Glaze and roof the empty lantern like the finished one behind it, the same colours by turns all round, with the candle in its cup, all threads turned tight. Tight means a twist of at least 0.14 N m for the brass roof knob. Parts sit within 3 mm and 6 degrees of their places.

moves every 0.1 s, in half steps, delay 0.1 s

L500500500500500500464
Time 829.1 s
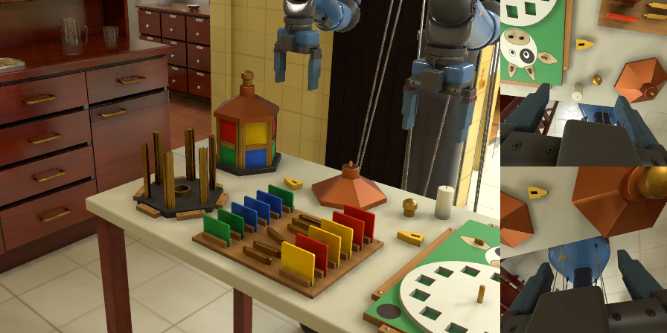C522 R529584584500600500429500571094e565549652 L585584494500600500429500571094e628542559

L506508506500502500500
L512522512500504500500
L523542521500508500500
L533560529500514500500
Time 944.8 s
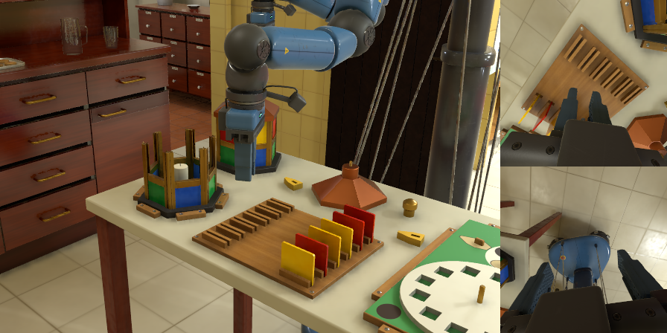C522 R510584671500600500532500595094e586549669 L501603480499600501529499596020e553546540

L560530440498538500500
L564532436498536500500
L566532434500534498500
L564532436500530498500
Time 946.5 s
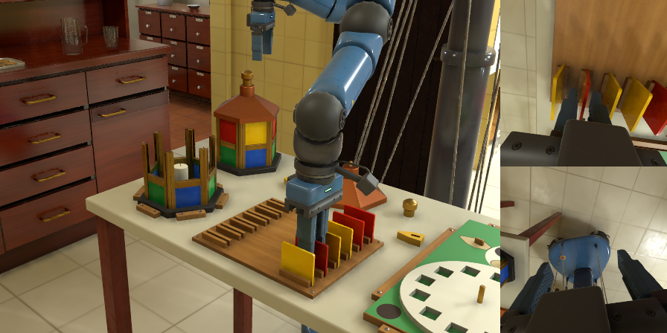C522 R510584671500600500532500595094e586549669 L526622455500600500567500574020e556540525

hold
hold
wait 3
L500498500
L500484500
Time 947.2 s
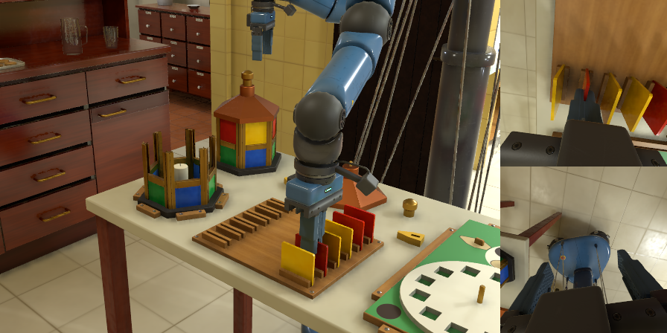C522 R510584671500600500532500595094e586549669 L526622455500600500567500574003e556540525

L500460500
L488438510
L467422527
L447428546
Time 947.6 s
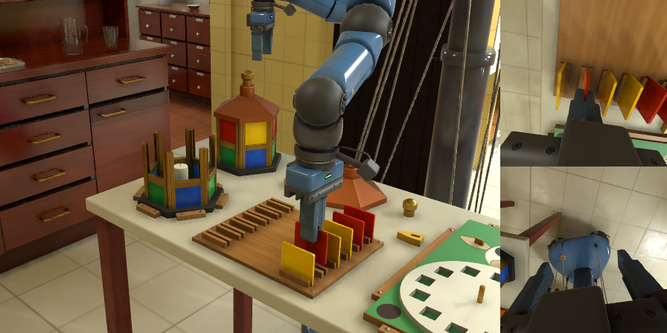C522 R510584671500600500532500595094e586549669 L525614455500600500567501574003e556542528

L428444560
L418460568
L416466570
L418468570
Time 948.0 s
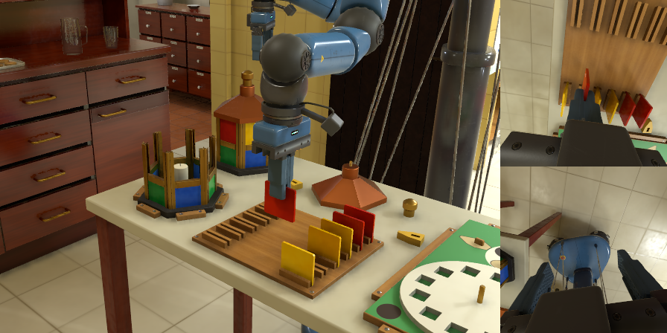C522 R510584671500600500532500595094e586549669 L508600469500600499567500574003e552544537

L418468568
L416468568
L416468570
L416468570
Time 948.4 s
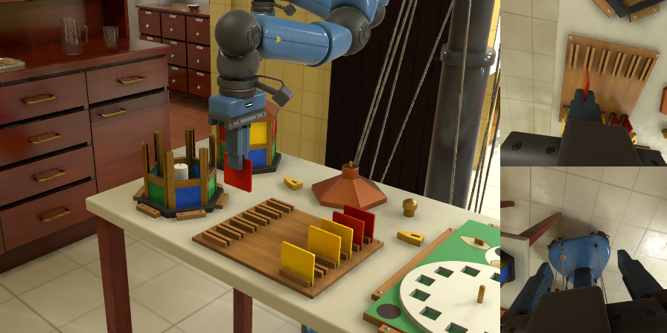C522 R510584671500600500532500595094e586549669 L492594482500600500567500574003e547544540

L416468570
L416472570
L416480570
L416488568
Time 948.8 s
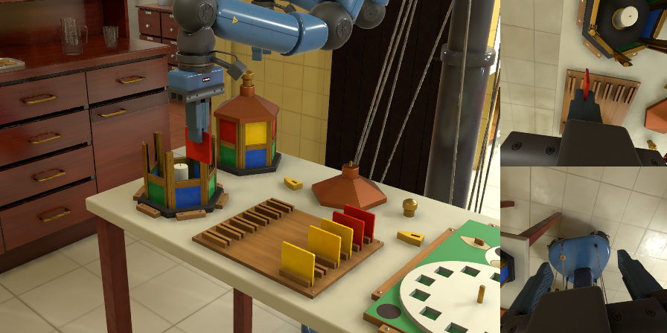C522 R510584671500600500532500595094e586549669 L472587500500600500567500574003e536541543

L418494568
L430496560
L449498543
L469498525
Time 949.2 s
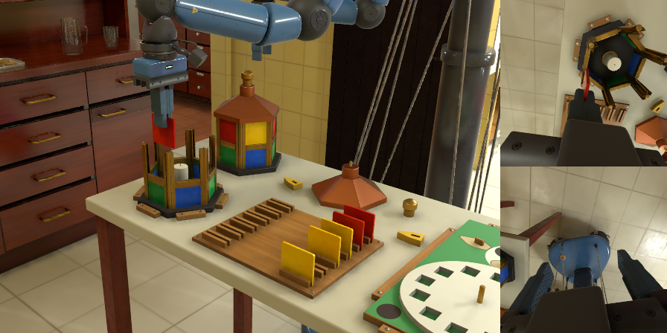C522 R510584671500600500532500595094e586549669 L455586513500600500567500574003e527537546

hold
hold
hold
L500500500
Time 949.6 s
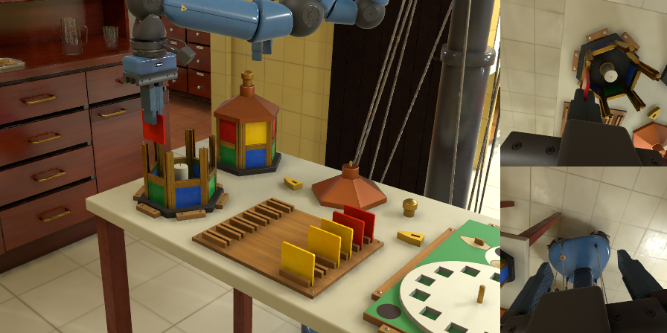C522 R510584671500600500532500595094e586549669 L453586515500600500567500574003e526536546

L500500500
L502500500
L504506500500498500500
L504514500
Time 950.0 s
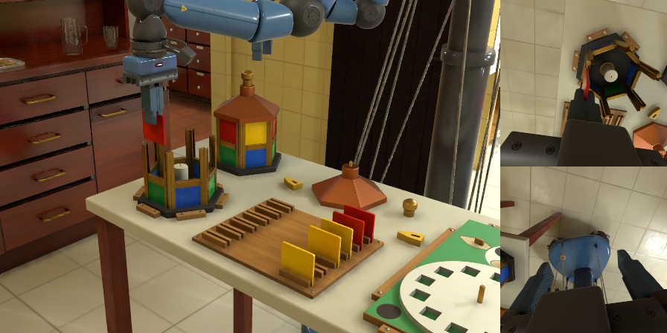C522 R510584671500600500532500595094e586549669 L453586516500600500567500574003e526536546

L502518500
L500518500
L500526500
L500540500
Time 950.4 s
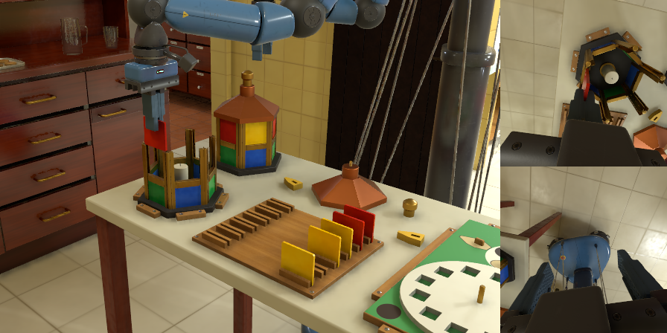C522 R510584671500600500532500595094e586549669 L453591516500600500566500575003e527536547

L502552500
L502558500
L502552498
L500534498
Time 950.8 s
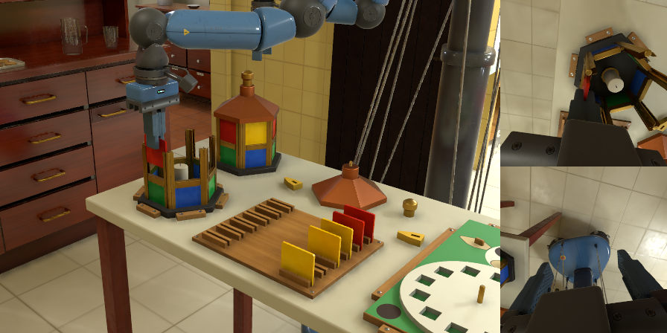C522 R510584671500600500532500595094e586549669 L453602516500600500566500575003e526536546

L502518498
hold
L502500500
hold
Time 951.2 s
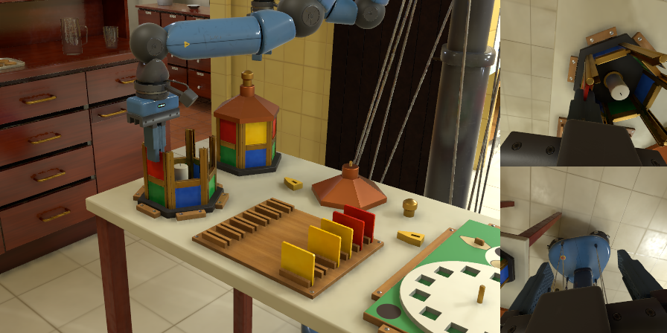C522 R510584671500600500532500595094e586549669 L453606516500600500566500575003e526536546

hold
L502500500500500500517
hold
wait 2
L500498498
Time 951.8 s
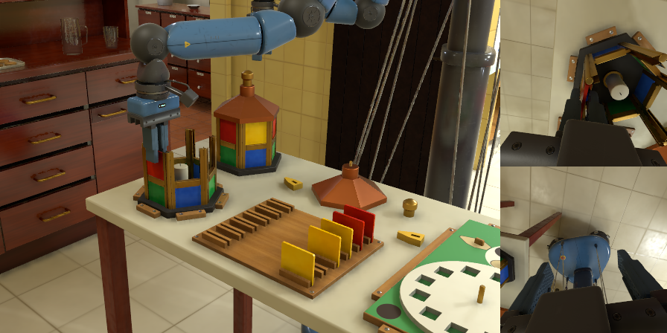C522 R510584671500600500531500595094e586549669 L453606516500600500566500575020e526536546

hold
L500486500
L500464500
L504442494
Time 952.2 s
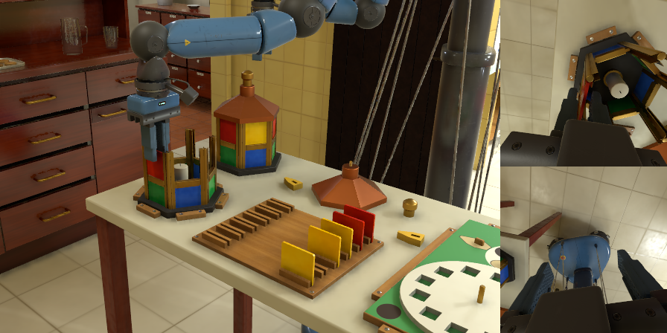C522 R510584671500600500532500595094e586549669 L453602515500600500566500575020e527537547

L516428484
L535444467
L558478446
L570508428
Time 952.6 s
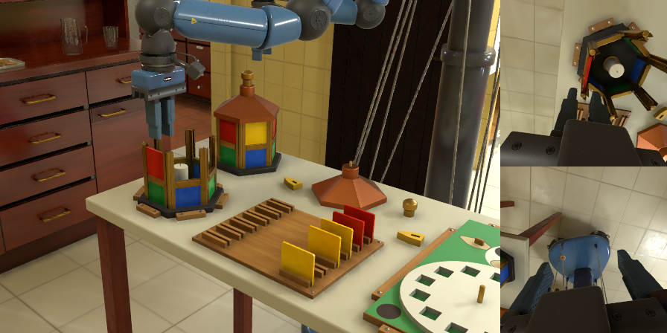C522 R510584671500600500532500595094e586549669 L460592508499600500566501575020e531539545

L574524424
L574528426
L574530428
L574528426
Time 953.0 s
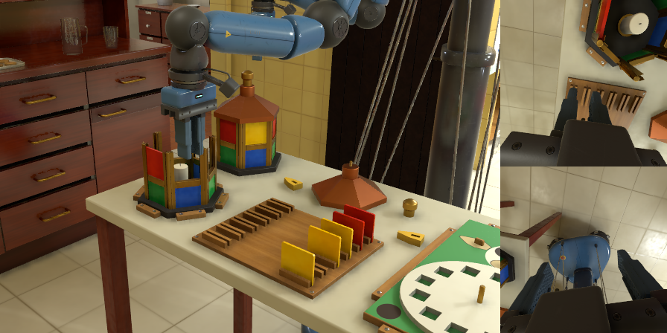C522 R510584671500600500532500595094e586549669 L476597492500600500566500575020e540542541

L574528426
L574530428
L574530426
L572528426
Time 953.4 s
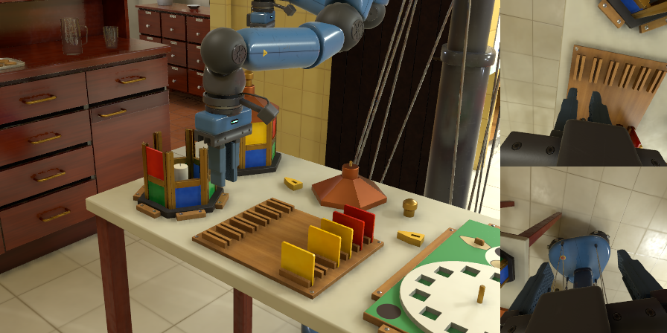C522 R510584671500600500532500595094e586549669 L493604476500600500566500575020e546542535

L572528426
L574528426
L574528426
L568526430
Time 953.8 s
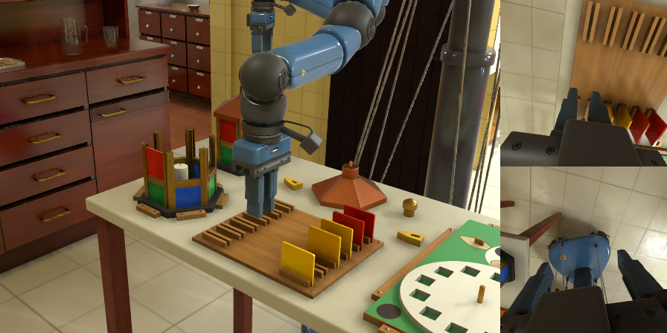C522 R510584671500600500532500595094e586549669 L509610459500600500566500575020e549539527

L564526438
L549524451
L531524469
L514528486
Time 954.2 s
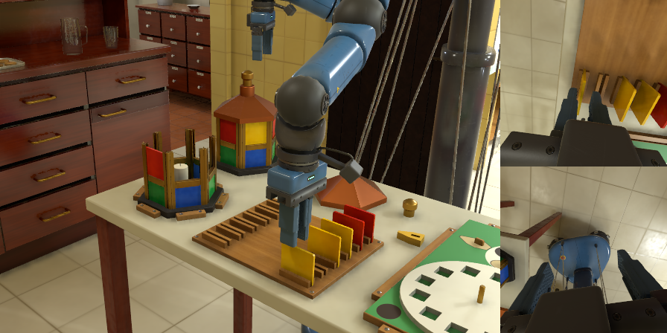C522 R510584671500600500532500595094e586549669 L520616448499600500566500575020e551535518

L504534496
L500528500
L500514500
L500502500
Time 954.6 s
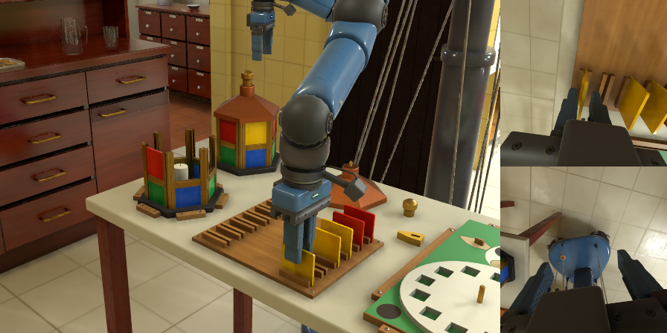C522 R510584671500600500532500595094e586549669 L520622448500600500566500575020e550533515

hold
hold
L500498498
L498498496500500498480
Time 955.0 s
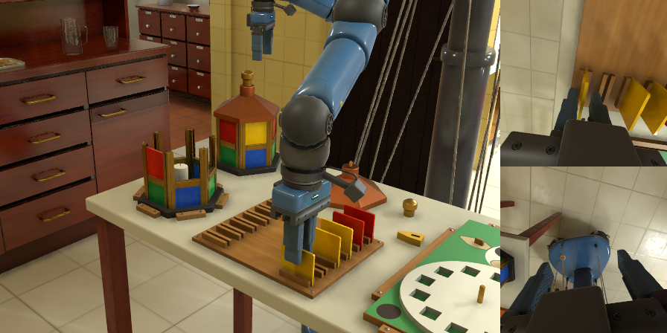C522 R510584671500600500532500595094e586549669 L520622448500600500566500575020e550533515

hold
hold
hold
hold
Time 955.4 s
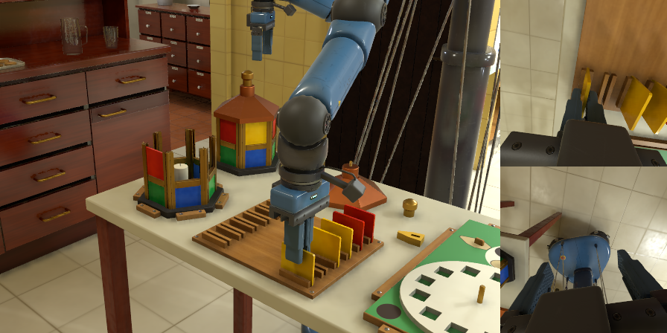C522 R510584671500600500532500595094e586549669 L520622447501600500566500575004e550532515

hold
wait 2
L500494500
L500474500
L498452504
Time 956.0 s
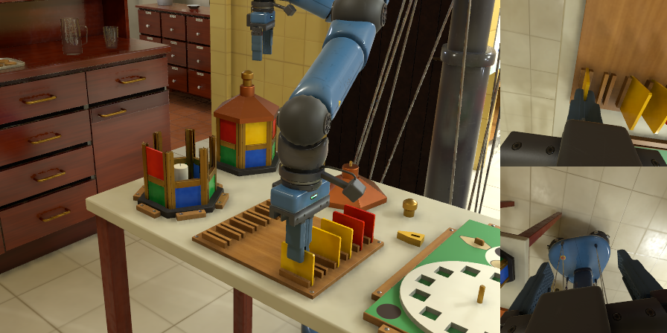C522 R510584671500600500532500595094e586549669 L520621447501600500566500575003e550533516

L483432522500494500500
L467424543500486500500
L450436565502478500500
L442456578502470500500
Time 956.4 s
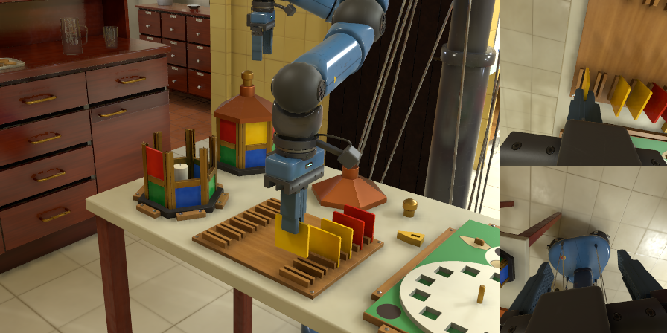C522 R510584671500600500532500595094e586549669 L515606453500600499561500579003e551539526

L438468580502466500500
L440474574502464500500
L444476570500462500500
L446476568500462500500
